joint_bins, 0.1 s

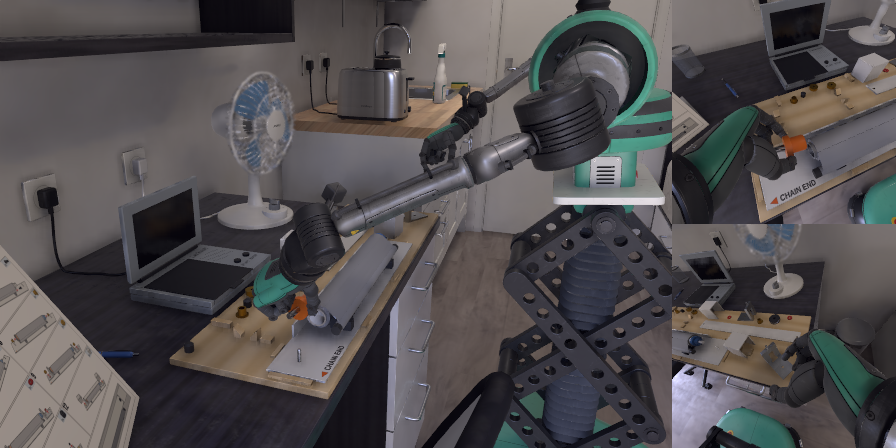R joints 24 104 -52 127 133 -16 4, 363 -248 152, -14 69 -71, 98 1 -18, 28, tips 15 17 124, 16 77 126, 6 44 74, -10 41 66, -21 39 60. L joints 32 83 -50 64 141 -54 -38, 429 536 94, -11 -49 -86, -99 5 10, 17, tips 15 -25 124, 16 -70 125, 7 -45 63, -10 -42 56, -22 -41 51. Torso joints 268. Base. Camera 98 1270 511, 33 -89 -33, -94 -34 0

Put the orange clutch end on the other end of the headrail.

128 128 128 128 128 128 128 74 128 128 128 128 128 128 128 128 128 128 128 128 128 128 128 126 126 127 127 128 129 131 6 128 128 128 128 128 128 128 128 128 128 128 128 128 128 128 128 128 128 128
